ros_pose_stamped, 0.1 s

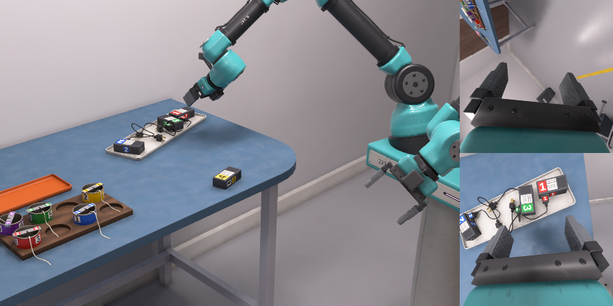R 533 -647 136, 18 -70 -69, -97 -24 -1, 94. L 607 269 182, 62 -35 -70, -28 73 -62, 94. Camera 1596 1137 875, -50 -76 -41, -83 55 0
right_pose: {position: {x: 0.5335, y: -0.6474, z: 0.1364}, orientation: {x: 0.722, y: -0.569, z: 0.312, w: 0.239}}
right_gripper: {position: 0.0940}
left_pose: {position: {x: 0.6067, y: 0.2692, z: 0.1820}, orientation: {x: -0.243, y: 0.890, z: -0.273, w: 0.273}}
left_gripper: {position: 0.0939}

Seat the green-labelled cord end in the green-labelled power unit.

finished: true
